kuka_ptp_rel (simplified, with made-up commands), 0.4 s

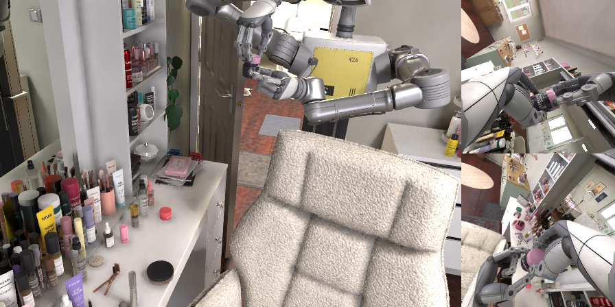R joints 114 76 -78 117 88 -104 97, 564 -292 667, 0 0 -100, 80 -60 0, 36, tips 14 25 134, 26 75 136, 7 78 135, -11 44 65. L joints 92 20 -91 97 -29 -57 -132, 562 -291 624, 9 -93 34, -100 -8 6, 23, tips 14 -25 133, 17 -79 135, 7 -49 68, -11 -47 60. Torso joints 826. Camera 1656 -189 921, -88 -12 -45, -16 98 6

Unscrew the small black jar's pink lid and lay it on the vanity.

R: PTP_REL {A1 -0.10, A2 2.92, A3 1.73, A4 -2.99, A5 -0.24, A6 1.34, A7 -9.08}
R: GRIP(21.9)
R: SET_thumb({thumb_x -1.6, thumb_y -13.9, thumb_z 6.5})
R: SET_index({index_x 0.6, index_y 6.8, index_z 2.0})
R: SET_middle({middle_x 0.2, middle_y 7.2, middle_z 2.9})
R: SET_ring({ring_x 0.0, ring_y 1.0, ring_z -2.8})
L: PTP_REL {A1 0.07, A2 -0.17, A3 -0.01, A4 -0.12, A5 0.10, A6 -0.02, A7 -0.07}
L: GRIP(7.9)
